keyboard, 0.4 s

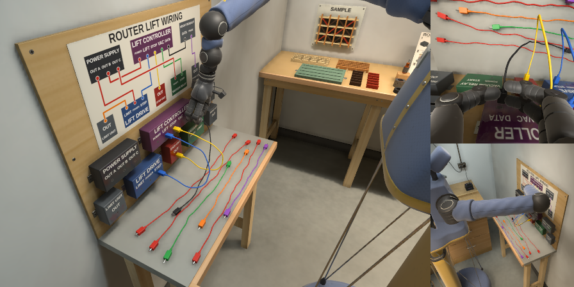R -73 552 942, -21 98 6, -42 -4 -91, 6, tips 0 -15 159, 15 12 159, -15 16 162. Base. Camera 768, 0 58 81, 100 0 0

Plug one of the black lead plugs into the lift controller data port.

> a11 w6 i2 q1 l2 x6
